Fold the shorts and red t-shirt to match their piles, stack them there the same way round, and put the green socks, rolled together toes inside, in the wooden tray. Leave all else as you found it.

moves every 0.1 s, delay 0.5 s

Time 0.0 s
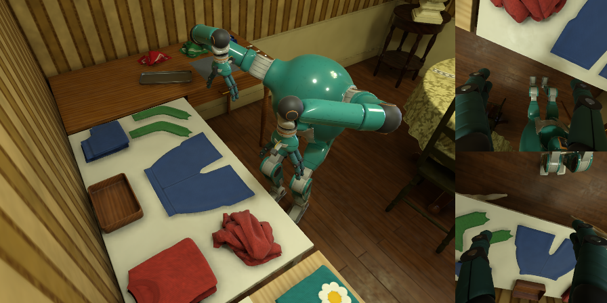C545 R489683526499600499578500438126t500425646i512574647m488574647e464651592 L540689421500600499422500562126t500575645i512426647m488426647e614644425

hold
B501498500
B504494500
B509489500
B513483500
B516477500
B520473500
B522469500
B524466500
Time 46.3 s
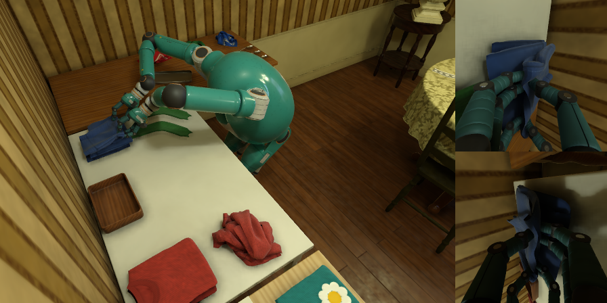C545 R359724532431550448543587525003t500498644i512519644m488517647e395676635 L373726509422550463456414474000t500503643i512484644m488487648e449656475

R501498500t500493500i500511501 L501498501t500504500i500495500m500496500
Ri500509501 L501498501i500497500
R501498500t500501500i500508501 L500498501i500499500
R501498501 L501498501t500499500i500501500
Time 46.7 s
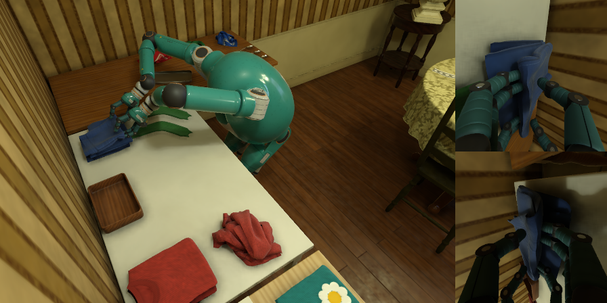C545 R359723532431550448543587525034t500475645i512525646m488527647e396676635 L373724509422550463457414474038t500528645i512473646m488473647e449655474

R506499504m500499500 L506498503
R511499507501500499500i500503500 L511498507501500499500e501494504
R516496509502500498500i500499500 L516496510e502491505
R519494511502500497500i500497500 L519493512501500498500
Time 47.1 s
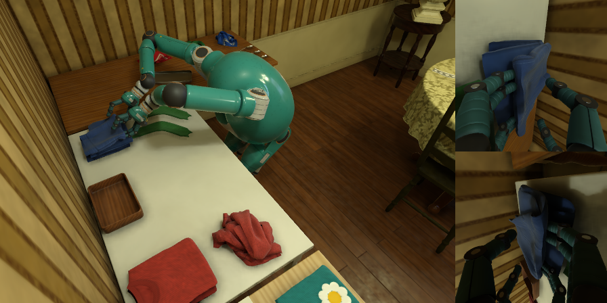C545 R359722532431550448543587526047t500468645i512532647m488531646e396675635 L373724509422550463457414474047t500532645i512468647m488469646e449654474

R519491512502500497500i500495499 L520491512502500496500
R518488510502500496500 L518488511503500495500
R515484508504500493500 L515484508504499493500
R511481506506500491500 L513480505506499491500
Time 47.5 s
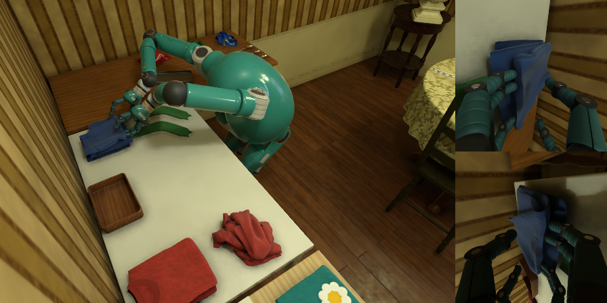C545 R364721535431552449544586527048t500468645i512536647m488530646e397674637 L377722511422551464456414474046t500532645i512469646m488469646e450652475

R509479504506500491500 L511477504506500491500e512483490
R508477503505500492500 L509476502505500492500e513482491
R507477502504500493500 L508476501504500493500
R505478501504500494500 L507477501504500494500
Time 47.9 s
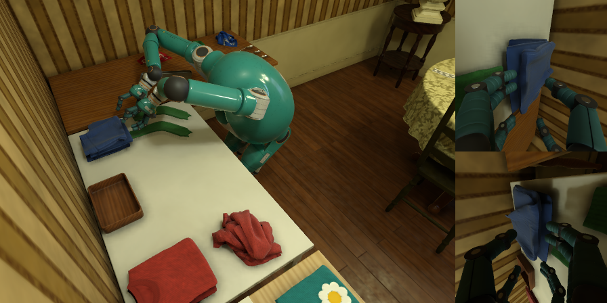C545 R371717539435558451550581530046t500468645i512532646m488530646e400669641 L385717516426558466450419470046t500532645i512469646m488469646e452647474

R504482501503500495500 L505481500504500495500
R503487500502500496500 L503487499503500496500
R501493500 L501493500
R500498500
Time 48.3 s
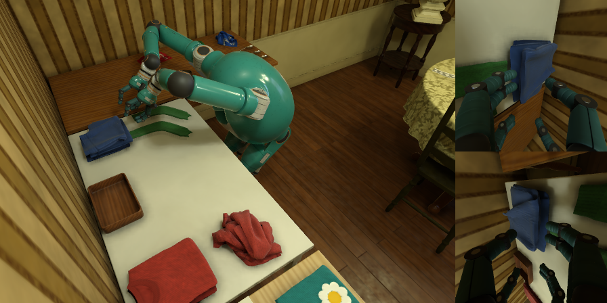C545 R375707541443569456560572536046t500468645i512531646m488530646e402663642 L390707517434569470440428464046t500532645i512469646m488469646e457640470

hold
L500500500
hold
B499502500
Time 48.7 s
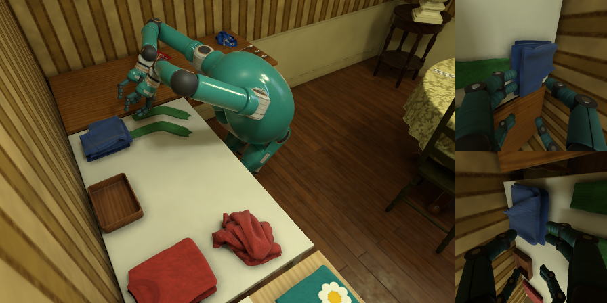C545 R377701541447574458564567538046t500468645i512531646m488530646e402661641 L392701517438574473436433461046t500532645i512469646m488469646e460638468

B499505500
B499509501
B498512501
B497515501
B496518501
B496522501
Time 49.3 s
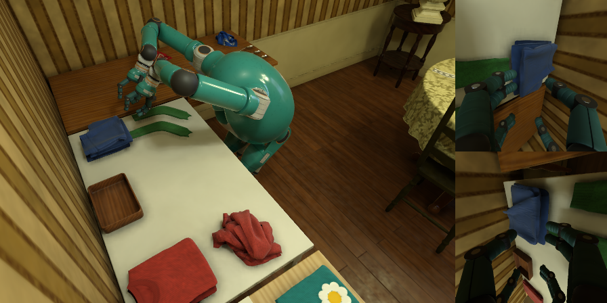C545 R377702541447574458564567538046t500468645i512531646m488530646e403661640 L392701517438574473436433462046t500532645i512469646m488469646e461638467

B495525501
B495527501
B495529502
B494531502
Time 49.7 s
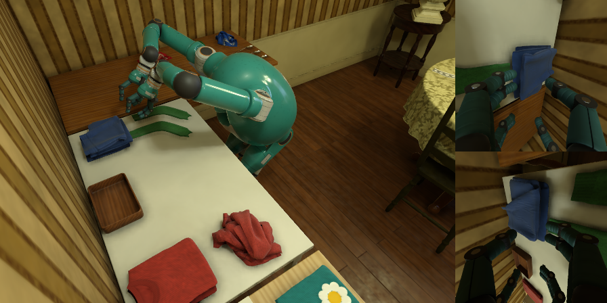C545 R381702536448574458564567538046t500468645i512531646m488530646e407661635 L396701512438574473437433461046t500532645i512469646m488469646e465638462

B494533502
B493535502
B493537502
B493538502
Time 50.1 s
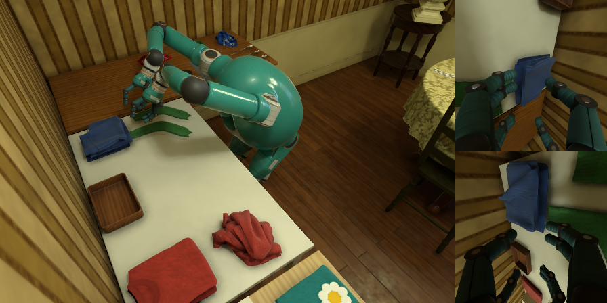C545 R388701527448574457563567538046t500468645i512531646m488530646e414661625 L403701503438574473437433461046t500532645i512469646m488469646e473638453

B493538502
B493539502
B493539502
B492539502
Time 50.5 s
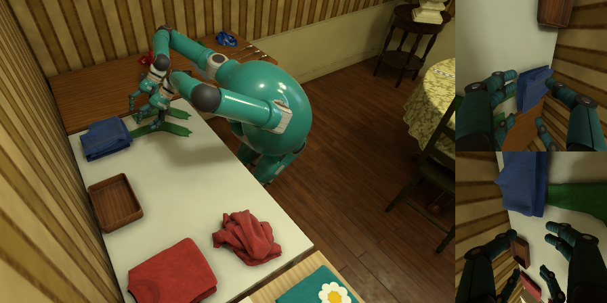C545 R398702515448574457563567539046t500468645i512531646m488530646e423661612 L413701491439574472437433461046t500532645i512469646m488469646e483638440

B492539502
B493538502
B493537502
B494535502
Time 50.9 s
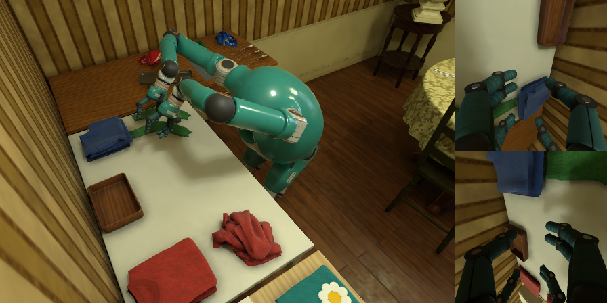C545 R409701501448574457563567539046t500468645i512531646m488530646e434661599 L424701477439574472437433460046t500532645i512469646m488469646e495638427

B494534502
B494531501
B494529501
B495527501
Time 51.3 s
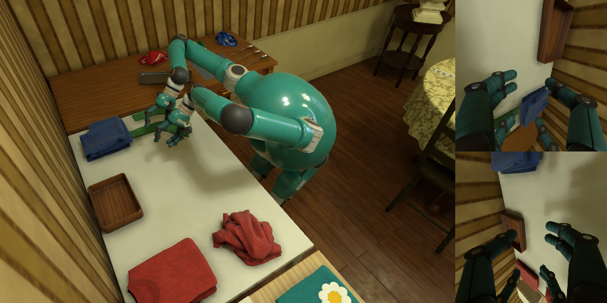C545 R420701487448574457563567540046t500468645i512531646m488530646e444661585 L436701463439574472438433460046t500532645i512469646m488469646e506638414

B496524502
B496521501
B496518501
B497515501
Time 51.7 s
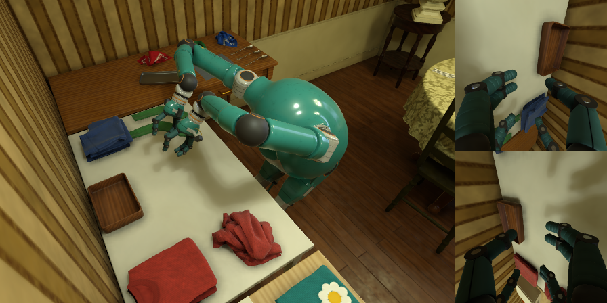C545 R430701475449574456562567540046t500468645i512531646m488530646e453661574 L445701451439574471438433460046t500532645i512469646m488469646e516638403

B498512501
B499509500
B499505500
hold
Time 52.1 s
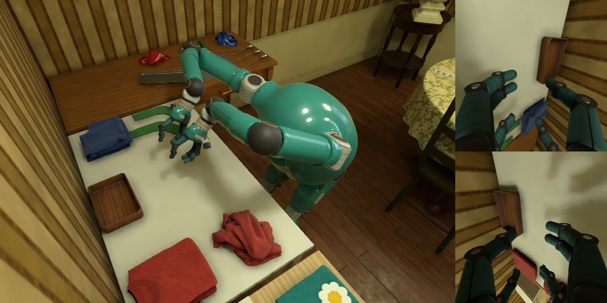C545 R437702467449574456562567540046t500468645i512531646m488530646e459661566 L452701443439574471438433459046t500532645i512469646m488469646e523638395

hold
hold
hold
hold
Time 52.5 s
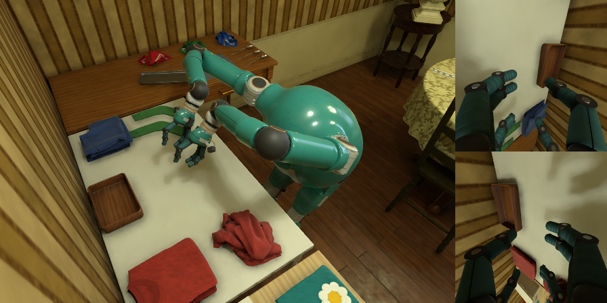C545 R440701463449574456562567540046t500468645i512531646m488530646e462661563 L455701439439574471438433459046t500532645i512469646m488469646e525638392

hold
R503498500501500498500t500498500i500502500m500503500 L504497491500499497500t500502500i500498500m500498500
R508496499503500495500t500489500i500510500m500511500 L508494481499499495500t500511500i500490500m500490500
R512493498504500492500t500483500i500516500m500517500 L512491472499499493500t500519500i500482500m500481500
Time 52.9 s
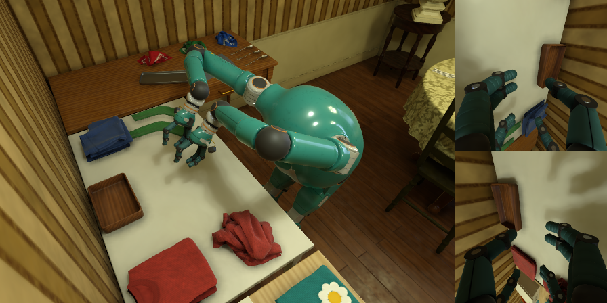C545 R440701463449574456562567540046t500468645i512531646m488530646e462661563 L455701439439574471438433459046t500532645i512469646m488469646e525638392

R514492498504500491500 L514489467498498491500t500525500i500475500m500475500e512504475
R514492499505500491500i500509500m500509500 L515488465498497490500t500521500i500476500m500476500e513505475
R514491499505500490500 L515489464498497489500t500515500
R514491499505500490500 L515488465498498489500
R514491499505500491500 L515488465498498490500
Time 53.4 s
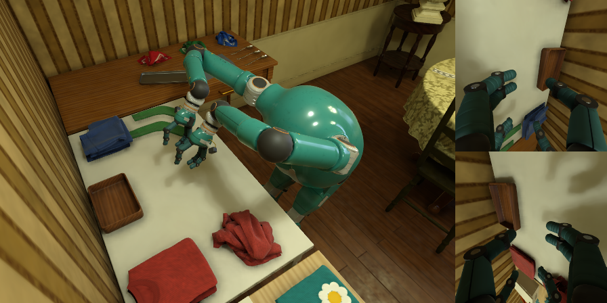C545 R442700463453577458566563542057t500462645i512536646m488536647e461660561 L458700434443576470435436459056t500537645i512464647m488464647e529637387

R515492498505500490500 L515488464498498490500
R514492498505500490500 L514488465498498490500
R514492498505500491500 L514489465498497490500
R514492499505500491500 L514489465498497490500
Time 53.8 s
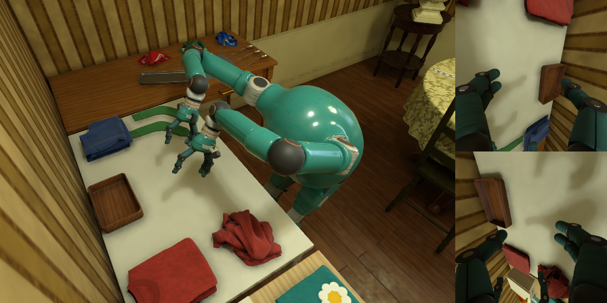C545 R449697462465586463574550546079t500451645i512548646m488547647e459658556 L464695418456583466428445459107t500562646i512439647m488438647e535637377

R514493499505500490500 L515489465498498490500e515496491
R514492498505500490500 L515488464498498490500
R514492498505500490500 L514488465498498490500
R514492498505500490500 L514489465498497490500
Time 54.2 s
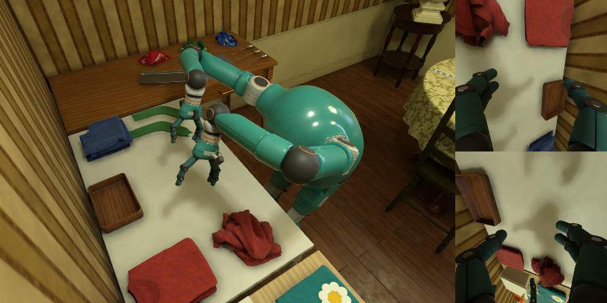C545 R456693462478593470580535549080t500451645i512548646m488548647e457656551 L471690402470588462421455458110t500564646i512437647m488437647e542637370

R514492499505501491500 L514489464498497490500e511495496
R514493499504501491500 L514489466498498491500e510495497
R512494499503500492500 L512491473498498492500e507498497
R508496499503500494500 L508494480499499494500
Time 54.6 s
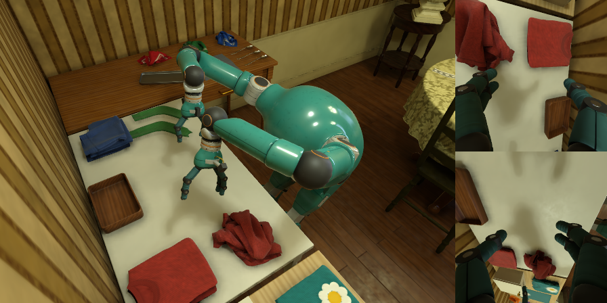C545 R462690461492597477584520551080t500451645i512548646m488548647e456654545 L478685387485590459417466456110t500564646i512437647m488437647e548636366

L504497489499499497500
R501500500
L500500500
hold
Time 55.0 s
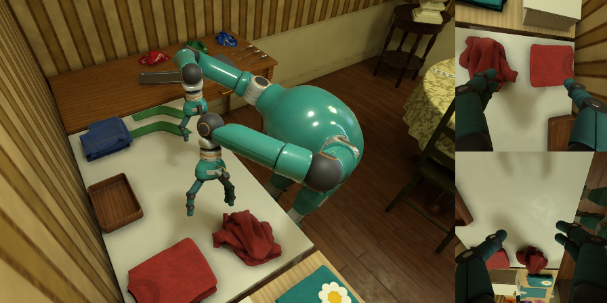C545 R469687461505598483586504551080t500451645i512548646m488548647e455653541 L484680372499590456414477454110t500564646i512437647m488437647e552635365

Lt500494500i500504500m500503500
L500503501502500499500t500486500i500511500m500511500
L501507501504500498500i500511500m500511500
L502510501505499497500t500492500i500511500m500511500
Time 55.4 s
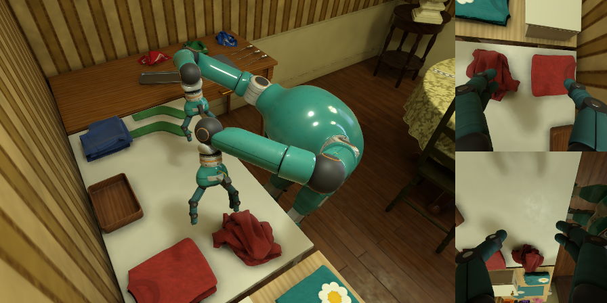C545 R470686461509599485586500551080t500451645i512548646m488548647e455653539 L486679368504589455414480453110t500564646i512437647m488437647e552635364

L502512501507499497500i500511500m500511500
L502512502507499496500t500498500i500511500m500511500
L502512502507499496500t500496500i500512500m500511500
L502512502508499496500t500493500i500512500m500512500
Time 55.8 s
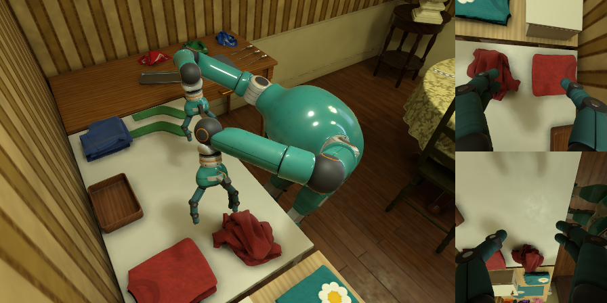C545 R470686461509599485586500551080t500451645i512548646m488548647e455653539 L486680368505590458414483453090t500553646i512446647m488445647e552636364

L502512501508499496500t500491500i500512500m500512500
L502512501507499496500t500491500i500512500m500512500
L502511501507499497500t500491500i500512500m500512500
L502511502507499497500t500489500i500511500m500512500
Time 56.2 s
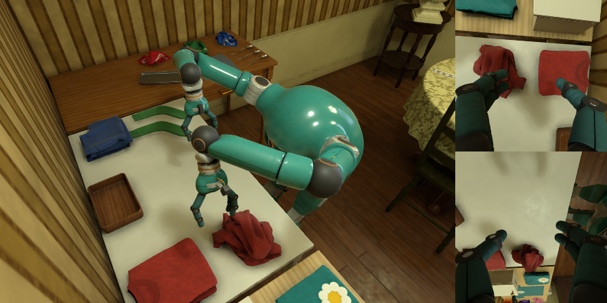C545 R470686461509599485586500551080t500451645i512548646m488548647e455653539 L487685369511594467414492450074t500549646i512458647m488458647e551639362

L502511501507499496500t500488500i500506500m500506500
L502511501507499496500t500487500i500504500m500505500
L502510502508499496500t500497499i500503499m500503499
L503510501508499496500t500489496i500511497m500511497
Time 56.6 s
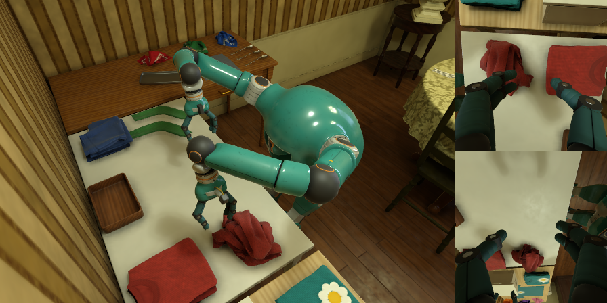C545 R470686461509599485586500551080t500451645i512548646m488548647e455653539 L488691370517596478415503448050t500539646i512472647m488472647e550642361

L503510501507499496500t500497499i500502499m500502499
L502509501507499496500t500488497i500506498m500506498
L502509501507499496500t500501502i500495502m500496502
L502509501507499496500t500498500i500501500m500501500
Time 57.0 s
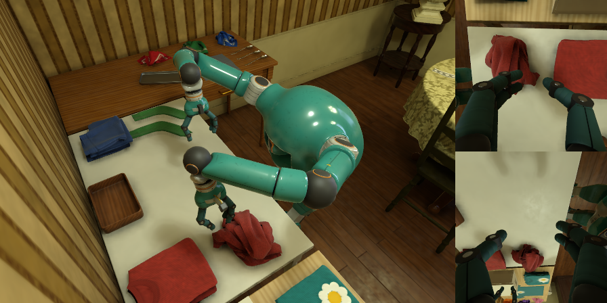C545 R470686461509599485586500551080t500451645i512548646m488548647e455653539 L489695371523597489416514448030t500526646i512479647m488479647e549646360

L502508501507499497500t500503502i500495501m500495501
L502508501508499497500t500502501
L503508501507499496500i500497501m500497501
L504511502506499496500
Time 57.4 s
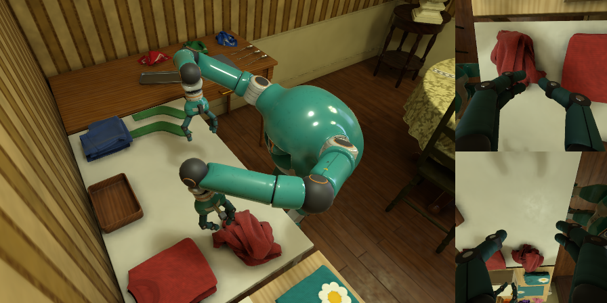C545 R470686461509599485586500551080t500451645i512548646m488548647e455653539 L490700371529596500418525449016t500518644i512485645m488485645e547649358

L505515503506499496500
L507517504506499496500e500507497
L508519504506499495500
L509518504506499495500
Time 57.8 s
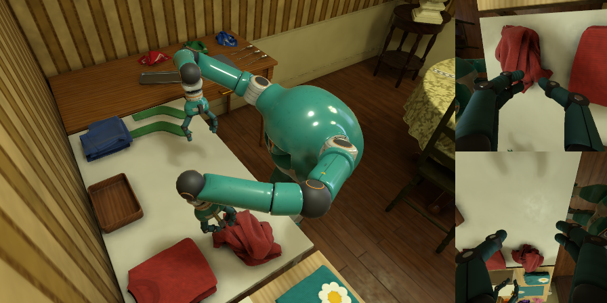C545 R470686461509599485586500551080t500451645i512548646m488548647e455653539 L492703372534593511420535451024t500521645i512480646m488480646e546653357

L509516505507499495500
L507511504506499496500
L504507503504499497500
R500500500 L502503502
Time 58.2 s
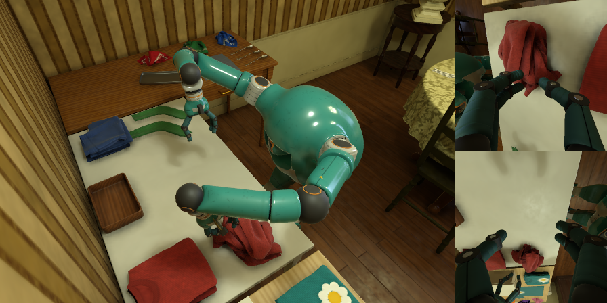C545 R470686461509599485586500551080t500451645i512548646m488548647e455653539 L495710374540590519424544453024t500521645i512480647m488480647e546656356

hold
hold
hold
L502505500
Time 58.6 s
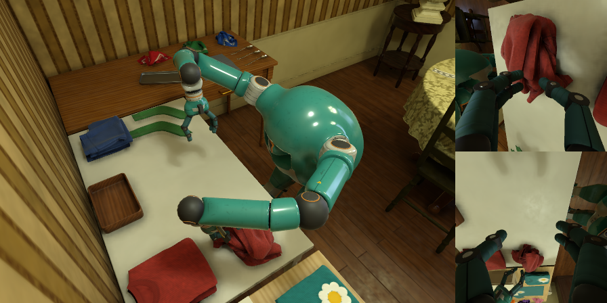C545 R470686461509599485586500551080t500451645i512548646m488548647e455653539 L498715376545585527427553456024t500521645i512480647m488480647e546660355

L505510502
L506513502
L506513502
L506512503
L505511503
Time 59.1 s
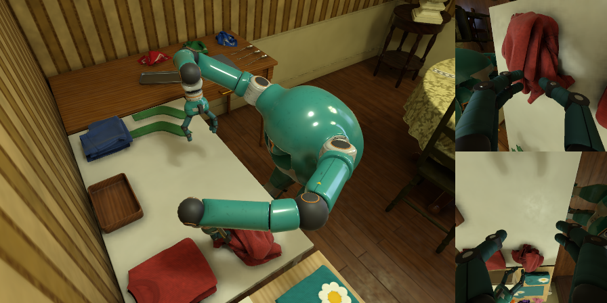C545 R470686461509599485586500551080t500451645i512548646m488548647e455653539 L498716376545585528427553456024t500521645i512480647m488480647e547661354

L503507501
L501503500
hold
hold
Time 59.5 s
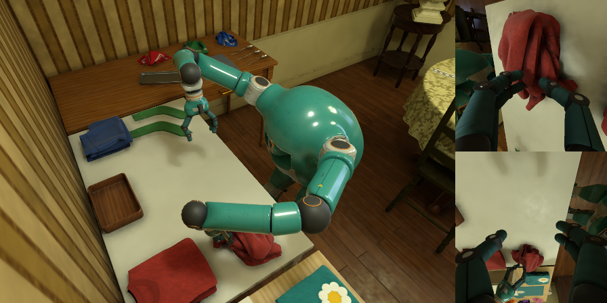C545 R470686461509599485586500551080t500451645i512548646m488548647e455653539 L501721377545585527428553456024t500521645i512480647m488480647e549663353

Lt500496500i500505500m500505500
Lt500495500
Lt500495500i500505500m500505500
Lt500495500i500506500m500506500
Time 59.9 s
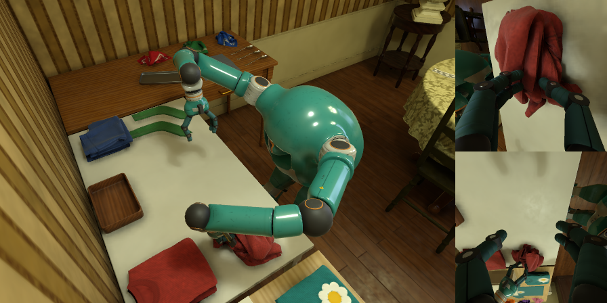C545 R470686461509599485586500551080t500451645i512548646m488548647e455653539 L502724377545585528428553456024t500521645i512480647m488480647e549663352

Lt500495500i500505500m500505500
Lt500495500i500506500m500506500
Lt500495500i500506500m500506500
Lt500495500i500506500m500506500
Lt500495500i500506500m500506500
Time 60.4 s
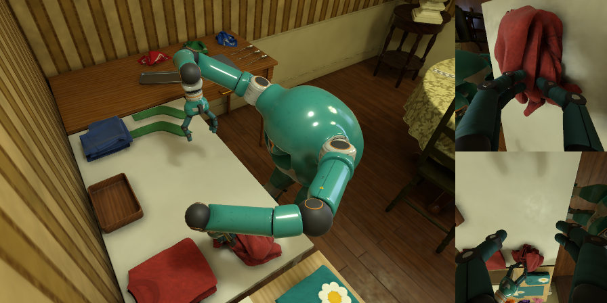C545 R470686461509599485586500551080t500451645i512548646m488548647e455653539 L502724377545585528427553456013t500516645i512486647m488486647e549663352

Lt500494499i500506499m500507499
Lt500493499i500507499m500508499
Lt500493497i500506497m500507497
Lt500482491i500514493m500516492
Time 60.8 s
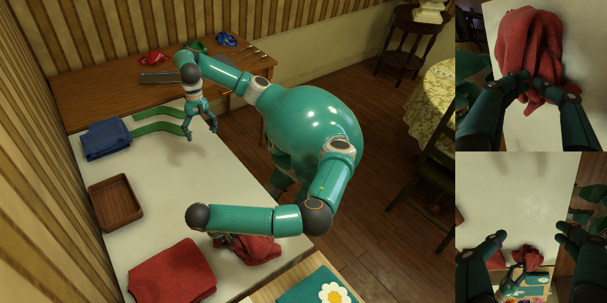C545 R470686461509599485586500551080t500451645i512548646m488548647e455653539 L502724377545585528427553456002t500511646i512492647m488492647e549663352

Lt500471482i500523487m500525486
Lt500468479i500525486m500527484
Lt500469480i500523487
L500501500
hold
